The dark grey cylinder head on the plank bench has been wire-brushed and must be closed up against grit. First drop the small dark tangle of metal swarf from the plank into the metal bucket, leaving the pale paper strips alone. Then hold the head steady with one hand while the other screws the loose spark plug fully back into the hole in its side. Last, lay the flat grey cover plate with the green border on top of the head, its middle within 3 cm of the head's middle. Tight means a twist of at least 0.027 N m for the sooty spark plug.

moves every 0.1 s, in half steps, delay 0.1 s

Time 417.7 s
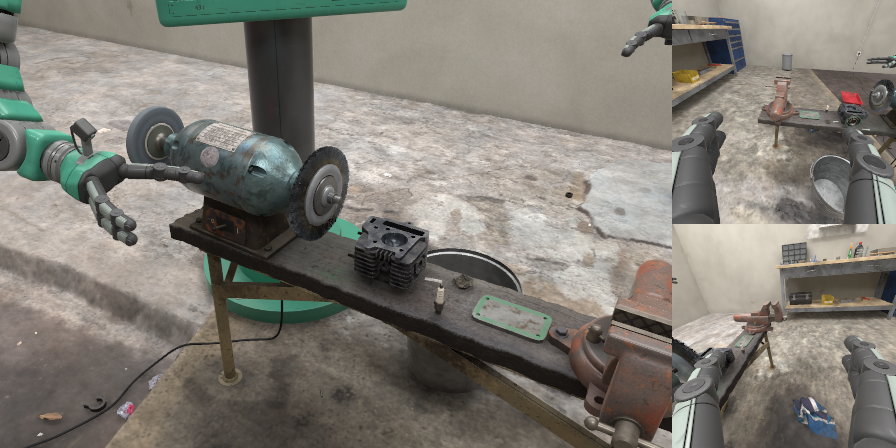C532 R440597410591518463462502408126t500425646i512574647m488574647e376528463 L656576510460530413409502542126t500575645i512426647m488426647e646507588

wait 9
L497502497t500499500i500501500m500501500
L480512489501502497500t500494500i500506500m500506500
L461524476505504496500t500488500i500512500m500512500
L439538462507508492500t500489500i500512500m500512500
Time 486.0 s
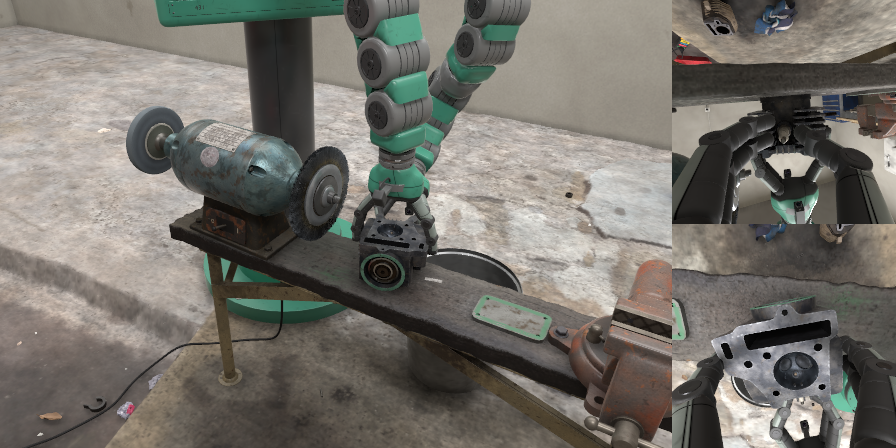C532 R524641454502600499409502541121t500429646i512566647m488570647e503517479 L528650477474526407597507475021t500520645i512482646m488481647e572576528

L494498501530468614500
L495496503531468616500
L496496500531468616500
L497494499532468613500
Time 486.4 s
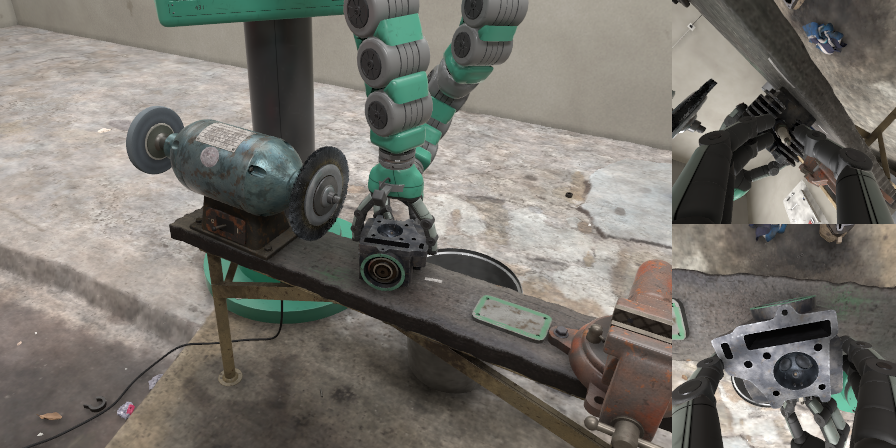C532 R524641454502600499409502541121t500429646i512566647m488570647e503517479 L527649477474526407563578504021t500520645i512482646m488481647e570575527

L497494499532468613500
L499494498530468614500
L499496498530468614500
L502496499530470614500
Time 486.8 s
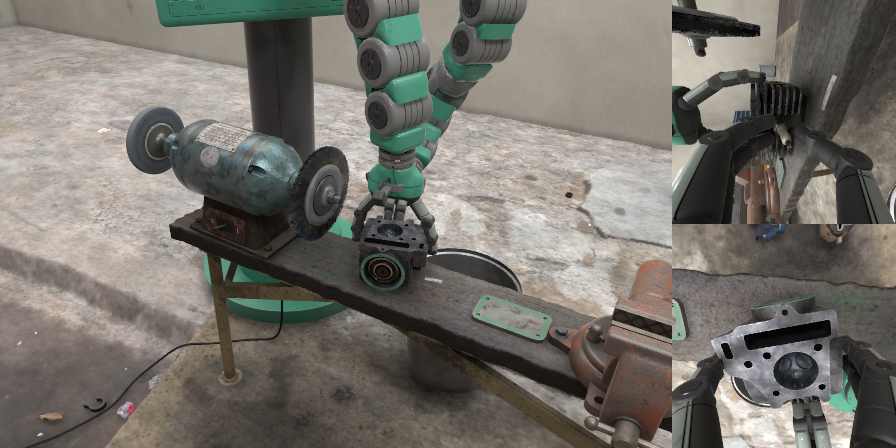C532 R524641454502600499409502541121t500429646i512566647m488570647e503517479 L527648476475526407485594530021t500520645i512482646m488481647e570574526

L502494499533470615500
L504496498533468615500
L504496498532468613500
L505498497530468614500
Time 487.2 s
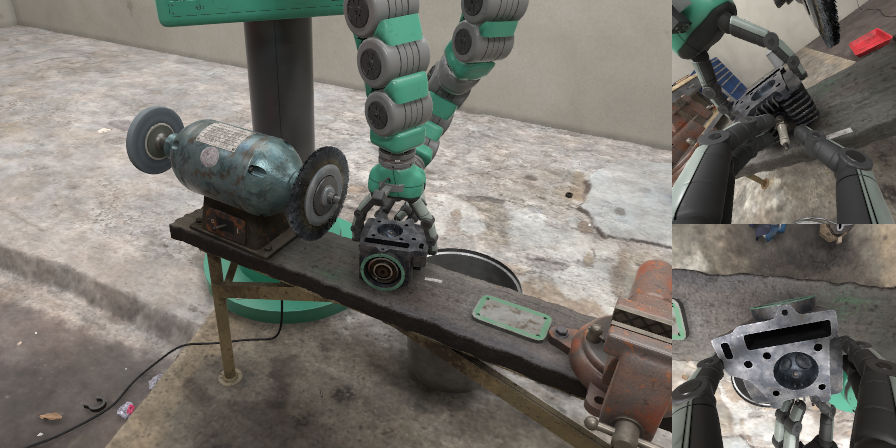C532 R524641454502600499409502541121t500429646i512566647m488570647e503517479 L527647476474526407423553536021t500520645i512482646m488481647e570573525

L505498497530468614500
L505500497532468613500
L504502500532468613500
L504502500532468613500
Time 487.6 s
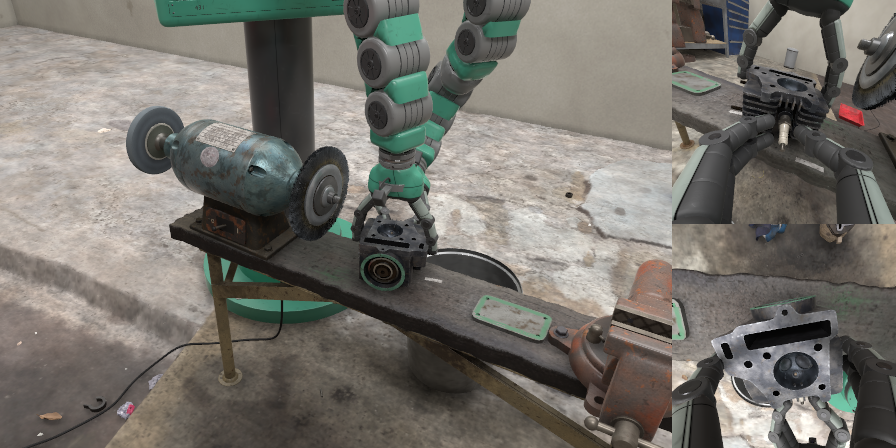C532 R524641454502600499409502541121t500429646i512566647m488570647e503517479 L528647476474526407408464516021t500520645i512482646m488481647e572573526

L506504499533468615500
L504504500531468616500
L503506501530468614500
L501506502532468613500
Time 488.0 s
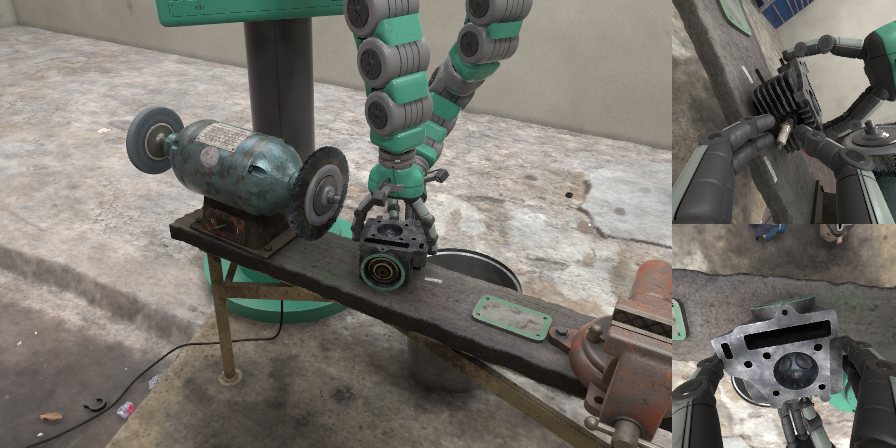C532 R524641454502600499409502541121t500429646i512566647m488570647e503517479 L529648476474525407464408485021t500520645i512482646m488481647e573574527

L501504502526476589500
L500502500513486547500
L500500500504496514500
L500500500
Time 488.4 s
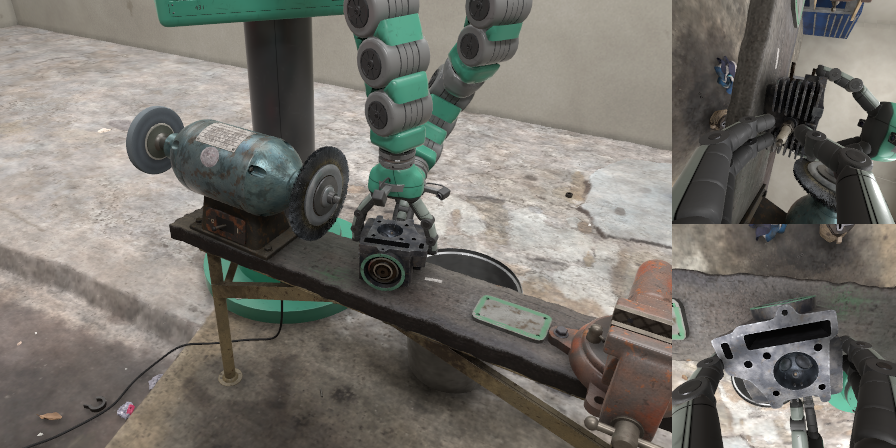C532 R524641454502600499409502541121t500429646i512566647m488570647e503517479 L529648476474526407505404472021t500520645i512482646m488481647e573575527

hold
Lt500495500i500504500m500506500
hold
Lt500495500i500504500m500506500
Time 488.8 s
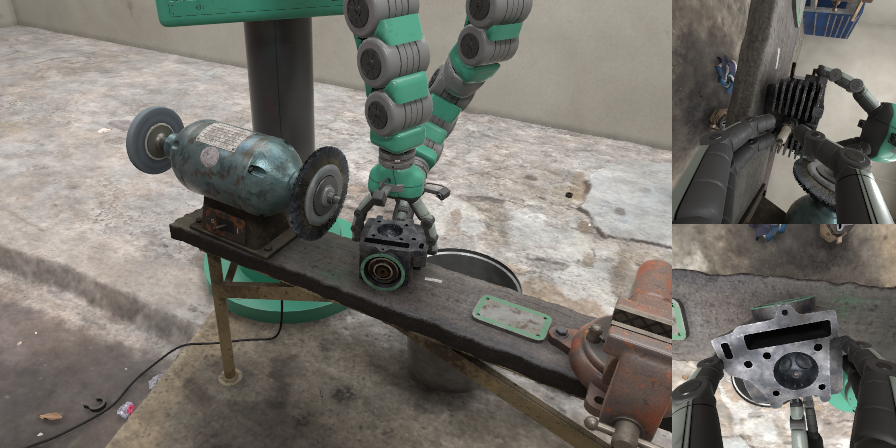C532 R524641454502600499409502541121t500429646i512566647m488570647e503517479 L530648476474526407505404472014t500516645i512484646m488485647e573575527

Lt500495500i500505500m500506499
Lt500495500m500506499
Lt500495500i500505500m500505500
Lt500495500i500505500m500499500
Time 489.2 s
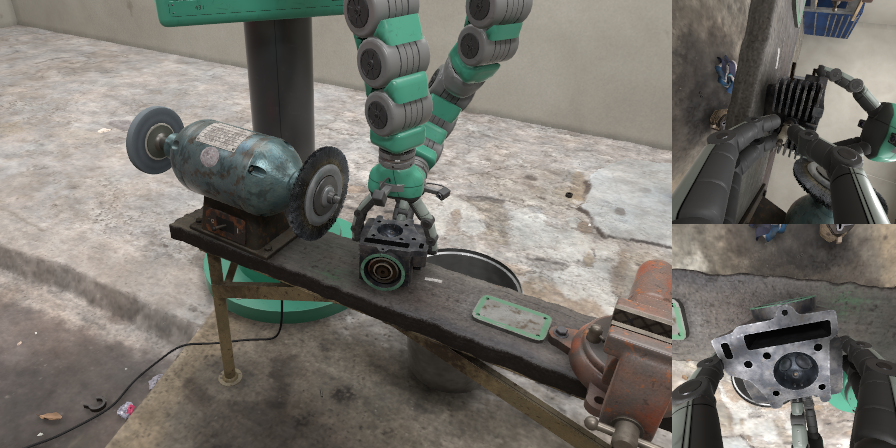C532 R524641454502600499409502541121t500429646i512566647m488569647e503517479 L529648476474526407505404472004t500511645i512489646m488490647e573575527

Lt500501500i500505500m500499500
Li500505500
Lt500496498i500502499m500505498
Lt500489496i500504497m500509497
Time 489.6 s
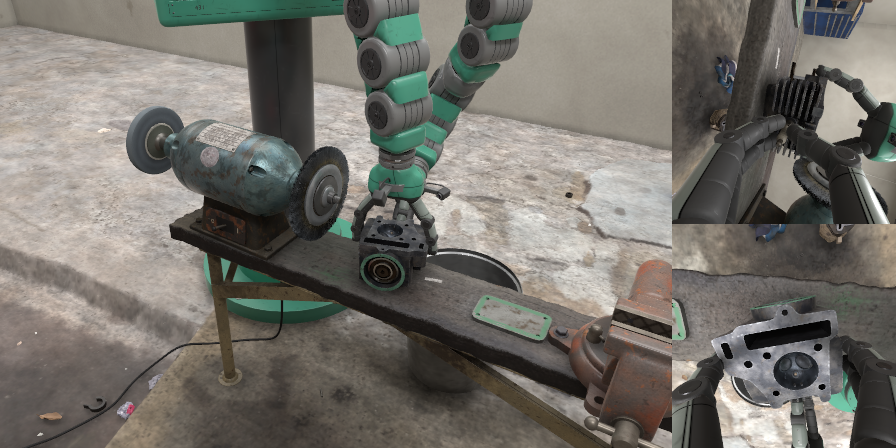C532 R524641454502600499409502541121t500429646i512566647m488569647e503517479 L529648476474526407505404472002t500511645i512494646m488489647e573575527

Lt500485494i500507496m500512496
L500498500494506477500m500512495
L498498501483518433500t500487494i500505498m500513495
L497496499472528401500t500486493i500505497m500514493
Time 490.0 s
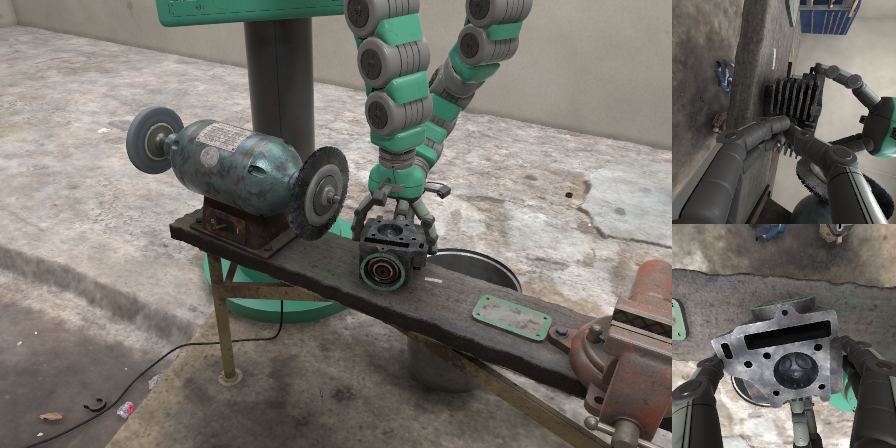C532 R524641454502600499409502541121t500429646i512566647m488569647e503517479 L529648476474526407484404478000t500507645i512498644m488490647e573574526

L497496499468532387500t500485492i500506497m500515493
L497496499467532385500t500484491i500507496m500516492
L496496502470532386500i500507497m500517492
L495496503470532386500t500484492
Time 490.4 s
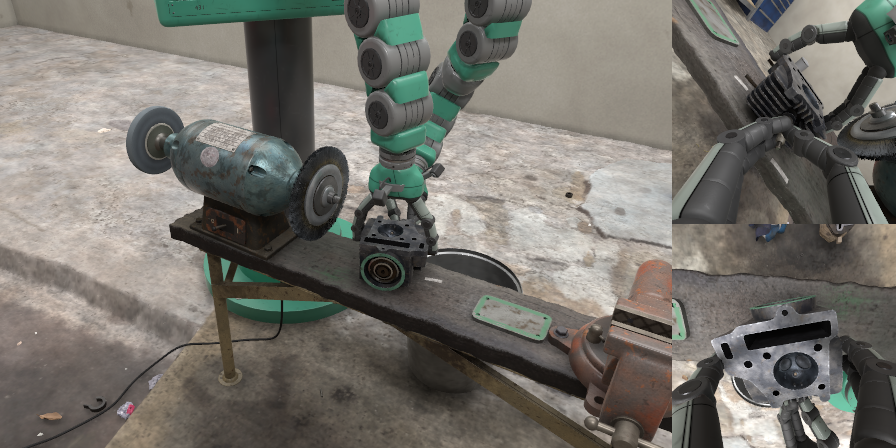C532 R524641454502600499409502541121t500429646i512566647m488569647e503517479 L529647476474526407417444507000t500507644i512500643m488490647e572573526

L494498501468532387500i500506497
L496500500467532385500
L496500500467532385500
L496500500468532387500
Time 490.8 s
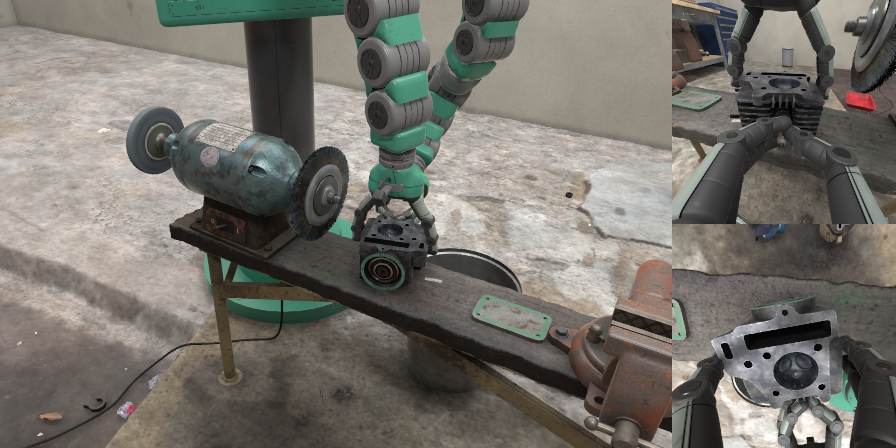C532 R524641454502600499409502541121t500429646i512566647m488569647e503517479 L527647476474526407408524532000t500507645i512500643m488491647e570573525

L496502502468532387500
L496502502470532386500
L496504502470532386500
L496504502470532386500
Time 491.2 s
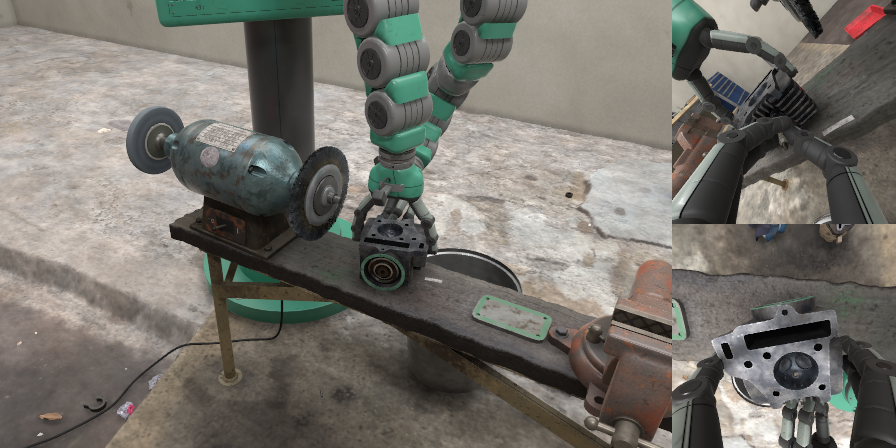C532 R524641454502600499409502541121t500429646i512566647m488569646e502517479 L527648476475526407463586534000t500508645i512500643m488491646e569574526

L498506501467534385500
L500506500470534386500
L502506499470532386500t500481490m500515494
L502504499470532386500
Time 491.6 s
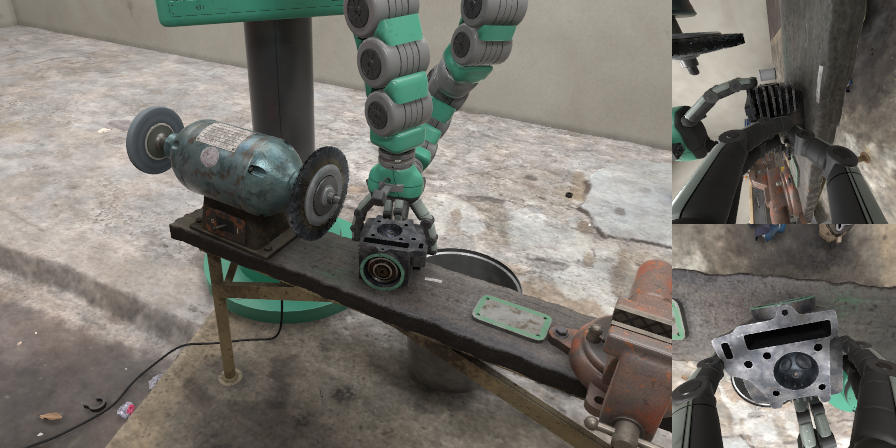C532 R524641454502600499409502541121t500429646i512566647m488570646e502517479 L527649477475525407544589512000t500509646i512501643m488491646e570575527

L504504498469532384500
L504502498469532384500
L505502497470532386500
L505500497470532386500
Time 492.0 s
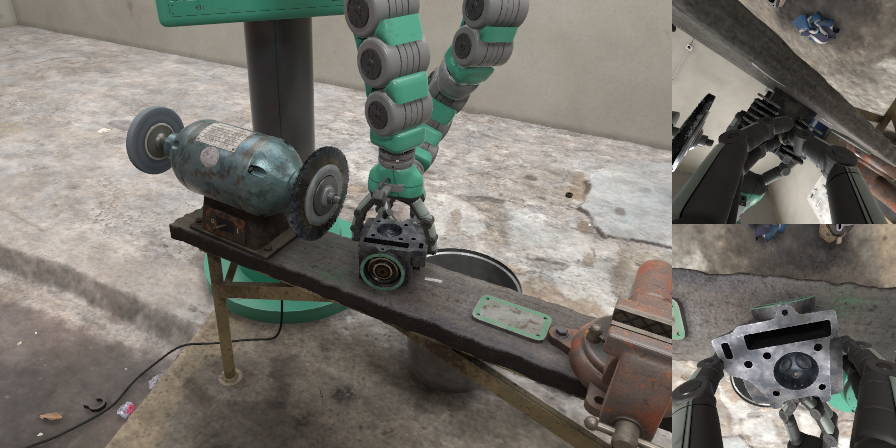C532 R524641454502600499408502540121t500429646i512566647m488570646e503517479 L528650477474525407594529482000t500508646i512501642m488491646e572576528

L505500497470532386500
L505498497469532384500
L505498497469532384500
L504498498476524410500
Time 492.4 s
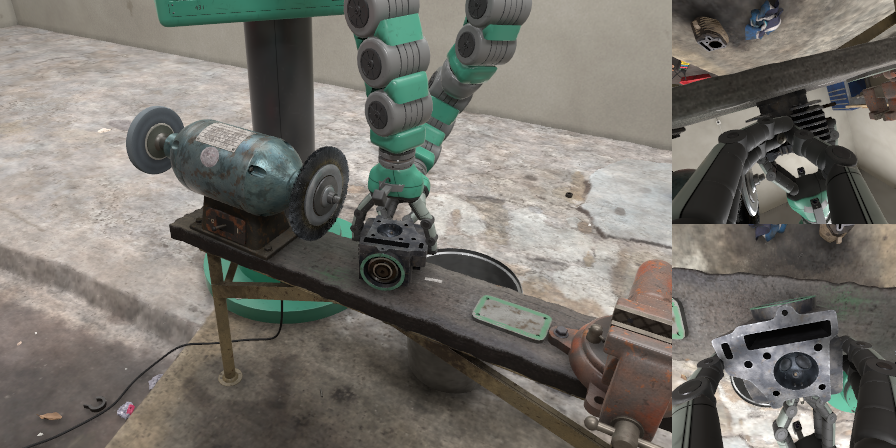C532 R524641454502600499408502540121t500429646i512566647m488570646e503517479 L529649476474525407578448464000t500507645i512501643m488491646e573576529

L500498500487512453500
hold
hold
L500502500
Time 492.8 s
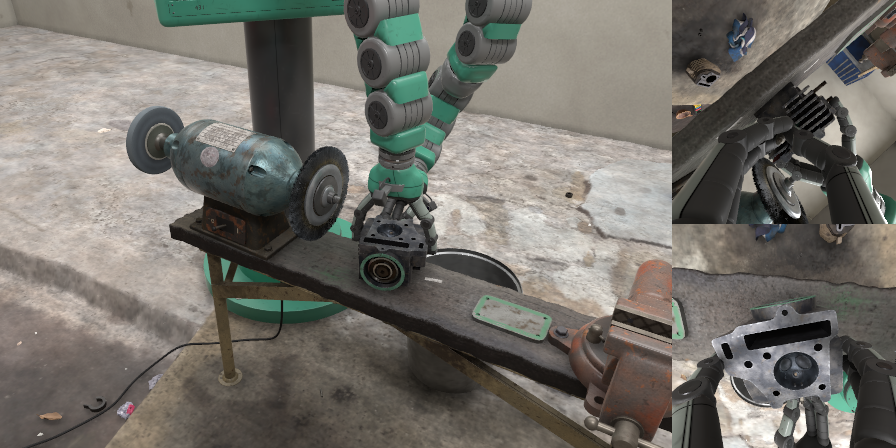C532 R524641454502600499408502540121t500429646i512566647m488570646e503517479 L529649476474525407563431464000t500507645i512501643m488491647e573575528

Lt500492496i500502499m500509497
Lt500499500i500501500m500500501
Lt500501500i500499500m500499500
Lt500501500i500498500m500498500
L500500500t500501499i500497500m500498499
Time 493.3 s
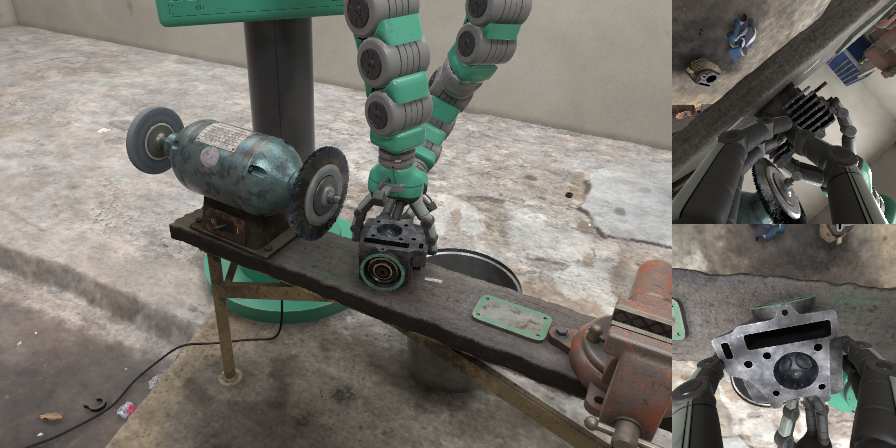C532 R524641454502600499408502540121t500429646i512566647m488570646e503517479 L529649476474525407564432464000t500509646i512499643m488489647e573575528

Lt500502499i500497500m500497499
Lt500509499i500488502m500492499
Lt500512500i500486503m500493500
Lt500509500i500487503
Lt500503500i500492502
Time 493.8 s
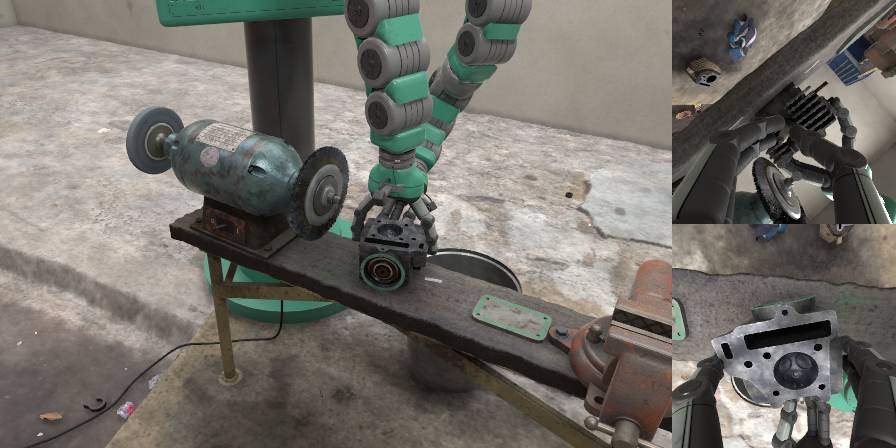C532 R524641454502600499409502540121t500429646i512566647m488569647e503517479 L529649476474526407564432464016t500519645i512488645m488482646e573575528

L500500500506494523500
L498502501519482566500
L495502503528472599500
L493502503531468611500i500499500
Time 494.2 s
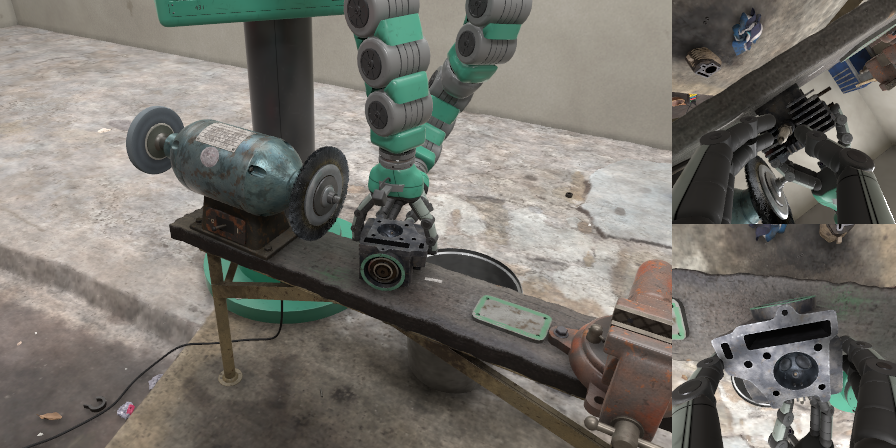C532 R524641454502600499409502541121t500429646i512566647m488569647e503517479 L529649476474526407583457465021t500520645i512483646m488481647e572575528

L494500501532468613500
L494500501531468616500
L494498501531468616500
L495496503531468616500
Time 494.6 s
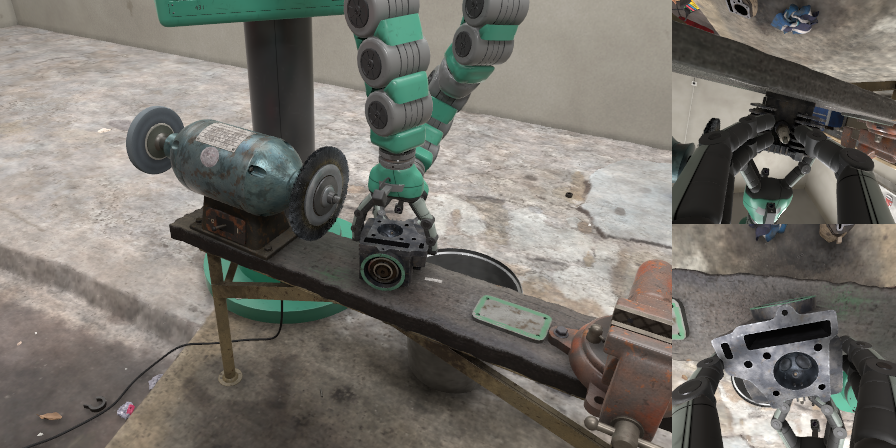C532 R524641454502600499409502541121t500429646i512566647m488569647e503517479 L527650477475526407592538485021t500520645i512482646m488481647e571576527

L496494500532470613500
L497494499532470613500
L499496498532468613500
L500496500532468613500
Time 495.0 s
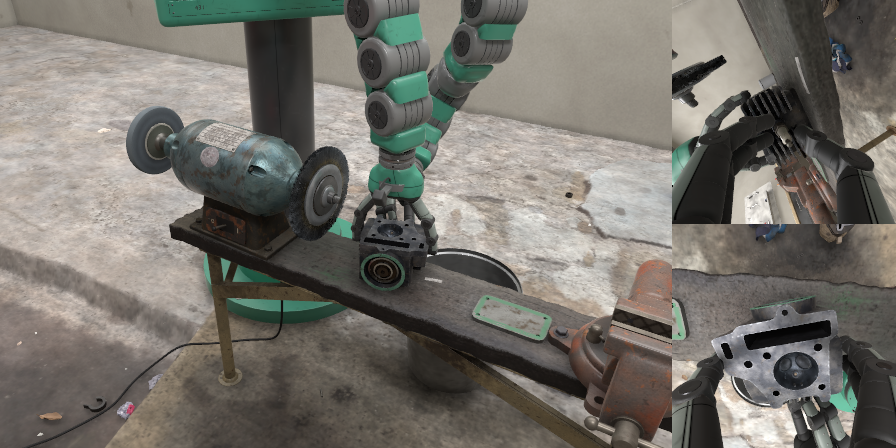C532 R524641454502600499409502541121t500429646i512566647m488569647e503517479 L527649477474526407546588512021t500520645i512482646m488481647e570575527

L497494499530468614500
L499494498530468614500
L501494497533468615500
L504496498533468615500
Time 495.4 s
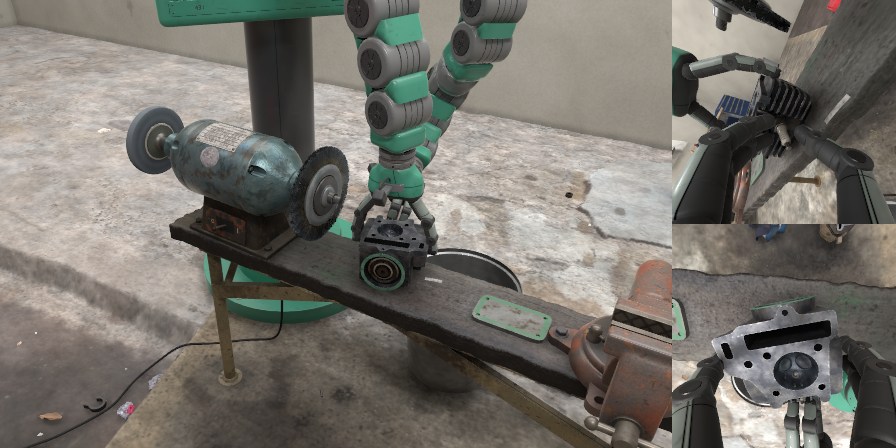C532 R524641454502600499409502541121t500429646i512566647m488569647e503517479 L527647476474526407455582535021t500520645i512482646m488481647e570573525

L505498497532468613500
L505498497530468614500
L505498497530468614500
L506500499532468613500
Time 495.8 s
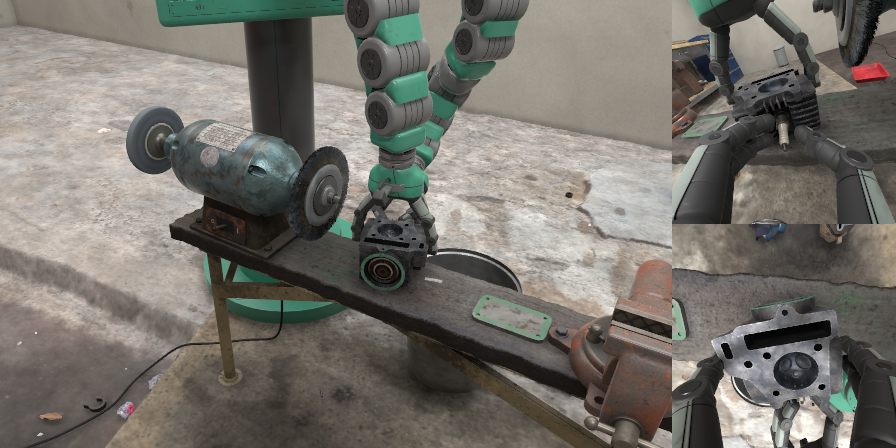C532 R524641454502600499409502541121t500429646i512566647m488569647e503517479 L528647476474526407406515530021t500520645i512482646m488481647e571573525

L506502499532468613500
L504502500533468615500
L504504500533468615500
L504504500532468613500
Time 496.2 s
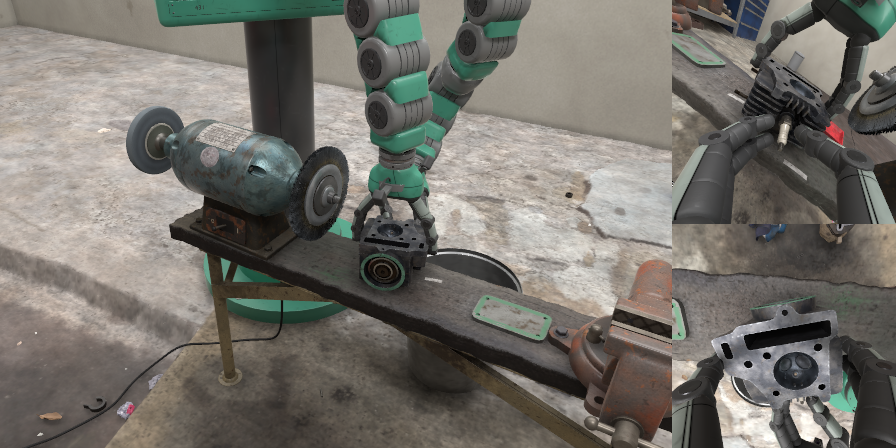C532 R524641454502600499409502541121t500429646i512566647m488569647e503517479 L529647476474526407423437504021t500520645i512482646m488481647e573573526

L503506501530468614500
L501506502530468614500
L501504502526474589500
L500502500515486546500
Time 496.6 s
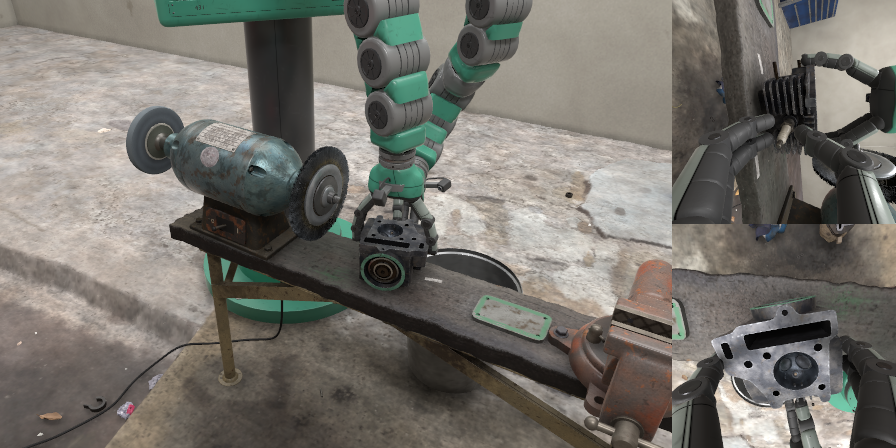C532 R524641454502600499409502541121t500429646i512566647m488569647e503517479 L529648476474525407493403476021t500520645i512482646m488481647e573575527

L500500500504496514500
hold
hold
Lt500496500i500504500m500505500
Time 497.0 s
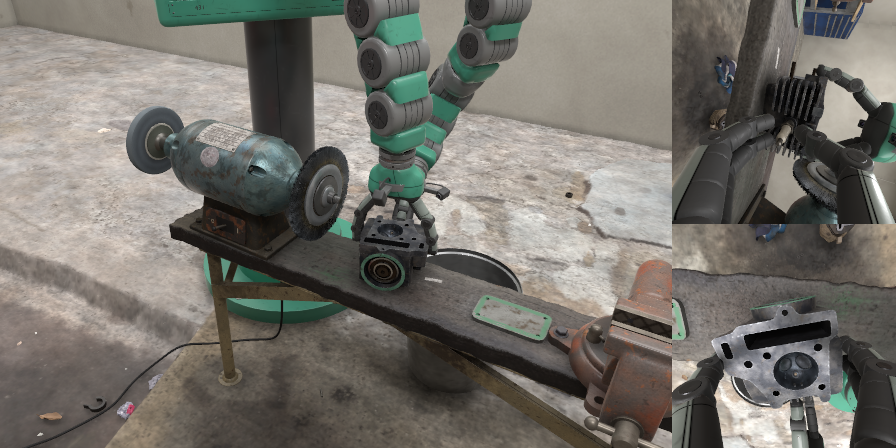C532 R524641454502600499409502541121t500429646i512566647m488569647e503517479 L529648476474526407505404472021t500520645i512482646m488481647e573575526

hold
Li500504500m500505500
Lt500496500i500505500m500505500
Lm500505500
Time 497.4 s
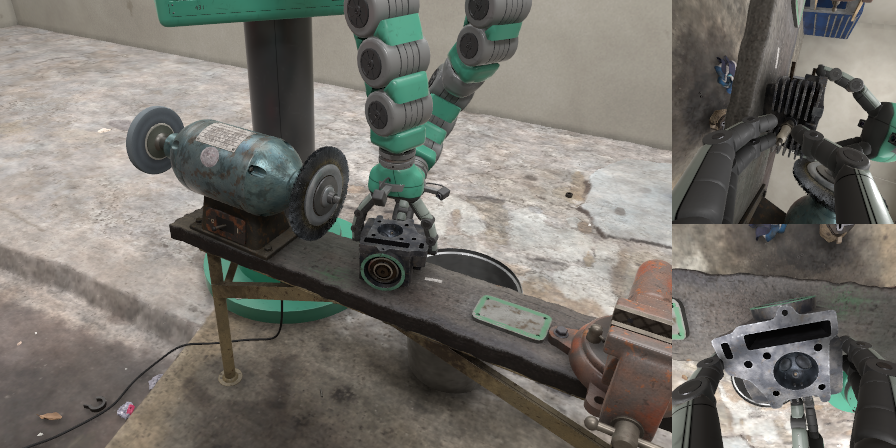C532 R524641454502600499409502541121t500429646i512566647m488569647e503517479 L529648476474526407505404472013t500516645i512486646m488486647e573575526

Lt500496501i500505500m500505500
Lt500496501i500505500m500505500
Lt500496500i500505500m500506500
Lt500494500i500505500m500501500
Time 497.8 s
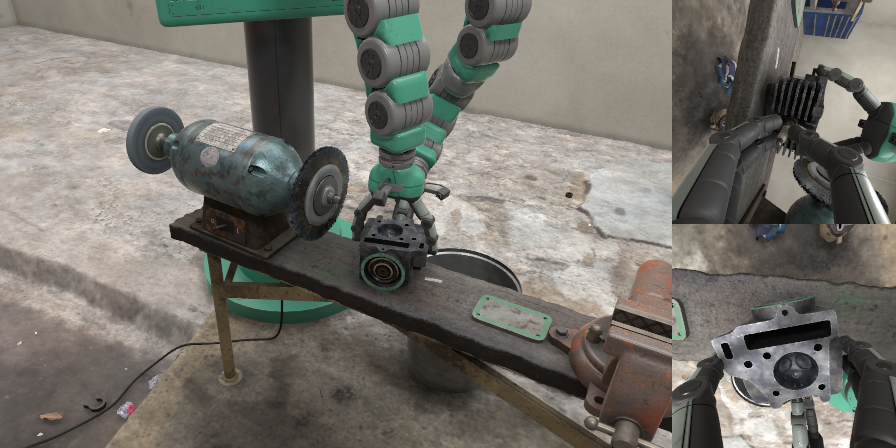C532 R524641454502600499409502541121t500429646i512566647m488569647e503517479 L529648476474526407505404472004t500512646i512491647m488490647e573575526

Lt500496498i500502499m500504498
Lt500490495i500506497m500510495
Lt500487493i500508496m500513494
L500500500494506477500t500493496i500503498m500509496
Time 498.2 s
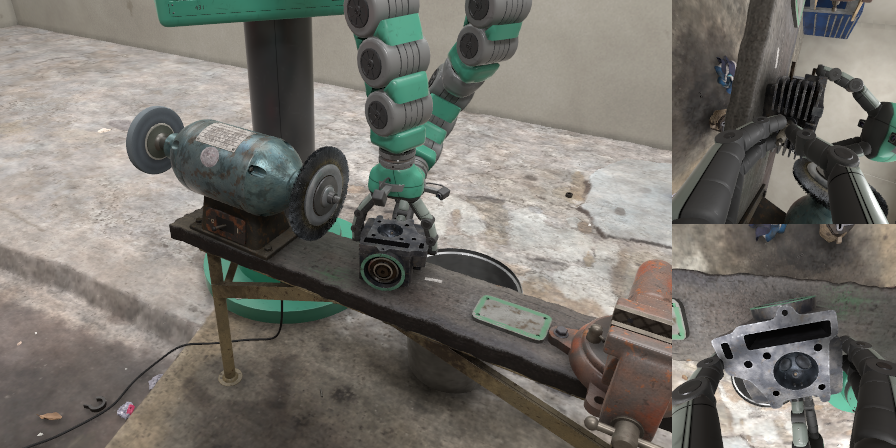C532 R524641454502600499409502541121t500429646i512566647m488569647e503517479 L529648476474526407505404472000t500509645i512497645m488491647e573574526

L500498500483518433500t500493497m500509496
L499496498472528401500t500492497i500501500m500510496
L497494499469532389500t500490496i500503499m500511496
L496496500468532387500t500488494i500504498m500513494
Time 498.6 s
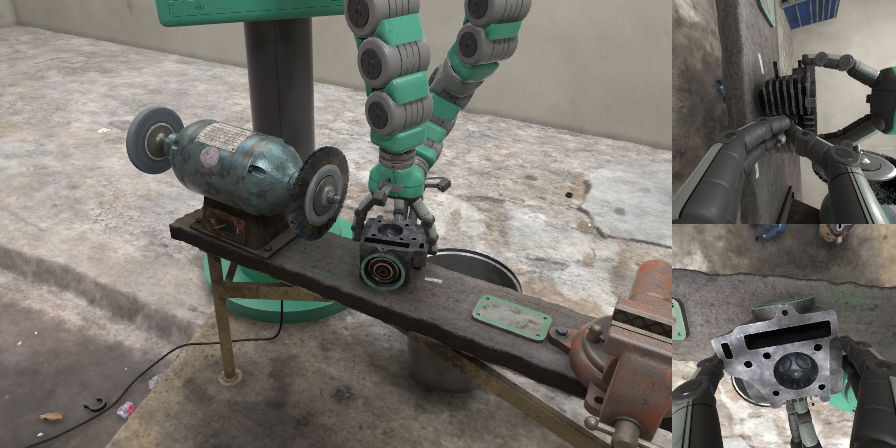C532 R524641454502600499409502541121t500429646i512566647m488569647e503517479 L529648475474526407455411488000t500509645i512498644m488491647e573574526

L496496500470532386500t500487493i500505497m500515493
L496496500469532384500t500485493i500506497m500517493
L494498501468532387500t500485493i500506497m500517492
L494498501467532385500t500485492i500507497m500518491
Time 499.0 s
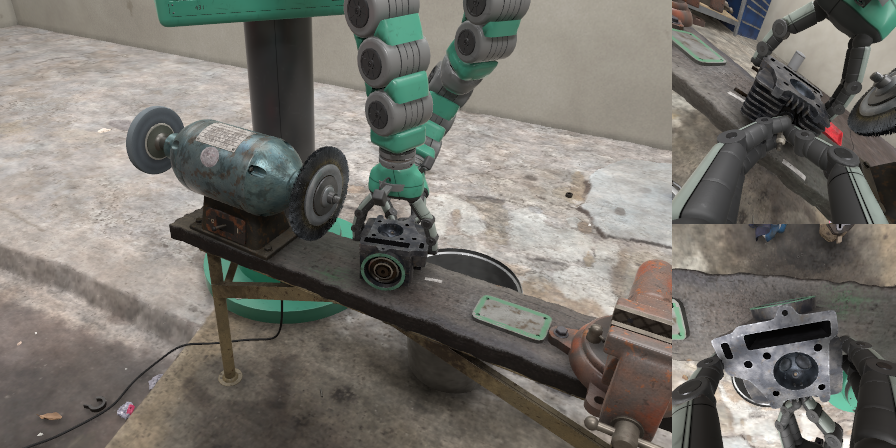C532 R524641454502600499409502541121t500429646i512566647m488569647e503517480 L528647476474526407406472518000t500507644i512500643m488491647e571573525

L494500501468532387500
R498498501 L496500502468532387500
L496502502468532387500
L496502502469532384500
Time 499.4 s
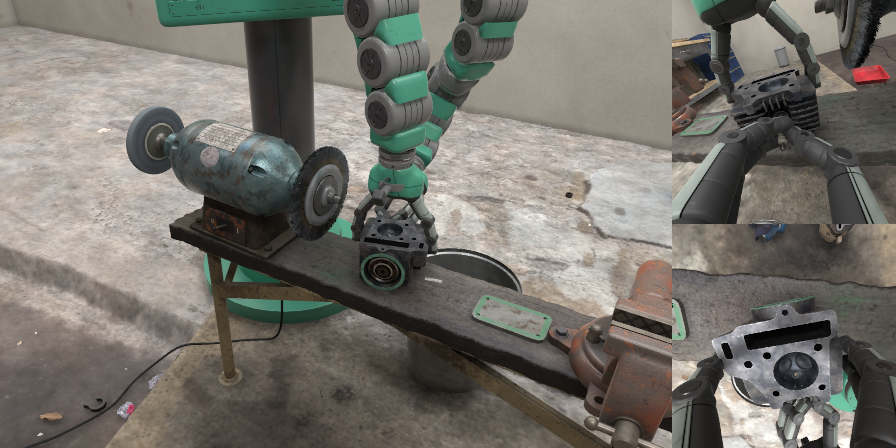C532 R524641454502600499409502541121t500429646i512566647m488569647e503516479 L527647476475526407422552535000t500508645i512501643m488492646e570574526

L496504502469532384500
L496504502470532386500t500483491m500516493
L498506501470532386500
L498506501470534386500
